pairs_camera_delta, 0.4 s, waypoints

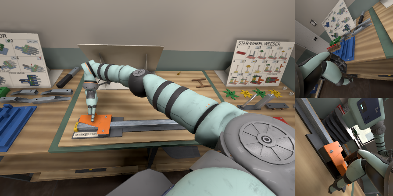R -257 72 561, -21 79 58, 20 61 -77, 56, tips 13 -8 104, 13 84 105, 5 37 65. L -500 206 314, -6 66 75, 69 57 -45, 32, tips 13 -17 105, 18 -61 106, 3 -62 106. Base. Head -33 44. Camera 546, 6 -66 -75

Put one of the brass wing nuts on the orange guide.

R: position x=+3 y=-11 z=-14 rotation rx=+0.5 ry=+0.0 rz=+0.1 grip=+1 thumb thumb_x=+0 thumb_y=+2 thumb_z=+0 index index_x=-1 index_y=-2 index_z=+0 middle middle_x=+0 middle_y=+0 middle_z=-2 | L: position x=-1 y=+1 z=-1 rotation rx=+0.1 ry=+0.0 rz=+0.0 grip=+1 thumb thumb_x=+0 thumb_y=+0 thumb_z=+0 index index_x=+0 index_y=+1 index_z=+0 middle middle_x=+0 middle_y=+1 middle_z=+0 | base forward=+0 left=+0 turn_left=+0.0 | head pan=+0.1 tilt=+0.0
